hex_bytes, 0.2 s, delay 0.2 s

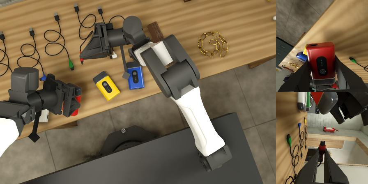R -184 785 213, -98 -2 -19, 2 -100 1, 13. L -226 805 65, 49 81 31, -83 33 45, 54. Camera 1670, -1 99 12, 100 1 0

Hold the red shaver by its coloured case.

800800800800800800F667D38008268936CAA4C684
